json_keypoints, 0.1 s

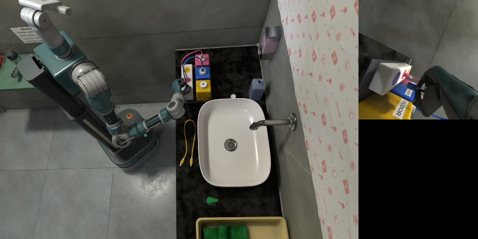R 465 -291 119, 93 6 -37, -7 100 -2, 0, tips 17 36 106, 19 53 108, 7 45 63, -10 43 56, -22 42 51. Base. Camera 63 -892 1348, 17 35 -92, 77 -63 -10
{"arm": {"points": [353.5, -298.4, 163.5, 465.6, -301.1, 119.7, 464.1, -281.2, 119.2], "thumb": [17.5, 35.8, 105.9], "index": [18.8, 53.4, 108.5], "middle": [6.6, 44.9, 62.8], "ring": [-10.0, 43.3, 55.7], "little": [-22.0, 42.2, 50.9]}, "base": [0.0, 0.0, 0.000]}

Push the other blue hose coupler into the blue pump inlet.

{"arm": {"points": [353.9, -296.3, 157.9, 466.1, -299.1, 114.1, 464.6, -279.1, 113.6], "thumb": [17.8, 42.7, 102.3], "index": [20.1, 45.2, 103.8], "middle": [6.6, 44.9, 63.4], "ring": [-10.1, 43.5, 55.4], "little": [-21.7, 42.3, 51.0]}, "base": [0.0, -0.1, 0.000]}
